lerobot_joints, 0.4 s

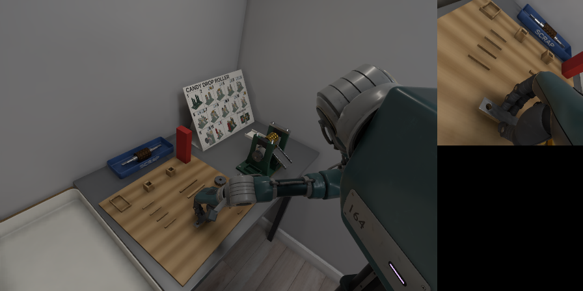R joints -40 13 12 123 -12 -59 54, 259 -336 34, 0 0 -100, 68 -74 0, 15, tips 15 30 124, 23 60 125, 6 60 125, -10 40 61, -21 40 55. Torso joints 846. Base. Camera 351 146 703, -18 -78 -60, -98 14 11
{"j1.pos": -40.4, "j2.pos": 12.7, "j3.pos": 12.0, "j4.pos": 122.7, "j5.pos": -12.0, "j6.pos": -59.1, "j7.pos": 54.2, "grip.pos": 15, "thumb_x.pos": 14.8, "thumb_y.pos": 30.2, "thumb_z.pos": 124.1, "index_x.pos": 22.9, "index_y.pos": 59.7, "index_z.pos": 125.4, "middle_x.pos": 5.8, "middle_y.pos": 60.0, "middle_z.pos": 125.3, "ring_x.pos": -9.8, "ring_y.pos": 40.4, "ring_z.pos": 61.3, "little_x.pos": -20.9, "little_y.pos": 39.9, "little_z.pos": 55.2, "t1.pos": 845.5, "forward.pos": 0.0, "left.pos": 0.0, "turn_left.pos": 0.0}

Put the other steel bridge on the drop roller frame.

{"j1.pos": -44.1, "j2.pos": 12.2, "j3.pos": 19.0, "j4.pos": 133.0, "j5.pos": -8.9, "j6.pos": -69.9, "j7.pos": 57.7, "grip.pos": 0, "thumb_x.pos": 16.9, "thumb_y.pos": 51.4, "thumb_z.pos": 116.7, "index_x.pos": 21.4, "index_y.pos": 48.6, "index_z.pos": 121.5, "middle_x.pos": 5.4, "middle_y.pos": 50.0, "middle_z.pos": 121.2, "ring_x.pos": -9.8, "ring_y.pos": 41.3, "ring_z.pos": 56.9, "little_x.pos": -21.2, "little_y.pos": 40.7, "little_z.pos": 52.1, "t1.pos": 845.0, "forward.pos": 0.0, "left.pos": 0.0, "turn_left.pos": 0.0}
